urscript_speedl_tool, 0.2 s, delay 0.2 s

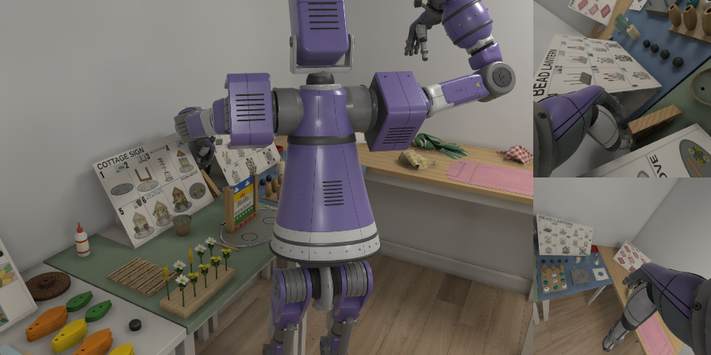R 471 210 1501, 0 100 0, -15 0 99, 96, tips 15 -12 123, 21 106 124, 4 106 125, -13 107 122. L -260 677 1741, -36 93 0, -46 -17 -87, 33, tips 15 -23 124, 23 -71 125, 6 -71 126, -10 -40 66. Base. Camera 799, 0 39 92, 100 0 0

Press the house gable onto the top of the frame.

speedl(in_tool([0.000, 0.000, 0.000, 0.00, 0.00, 0.00]), a=5) # right
rq_move(0) # right
set_thumb([0.000, 0.000, 0.000]) # right
set_index([0.000, 0.000, 0.000]) # right
set_middle([0.000, 0.000, 0.000]) # right
set_ring([0.000, 0.000, 0.000]) # right
speedl(in_tool([0.018, -0.008, 0.055, 0.00, 0.00, 0.00]), a=5) # left
rq_move(168) # left
set_thumb([0.000, 0.000, 0.000]) # left
set_index([0.000, 0.000, 0.000]) # left
set_middle([0.000, 0.000, 0.000]) # left
set_ring([0.000, 0.000, 0.000]) # left
set_base([0.000, 0.000, 0.00])
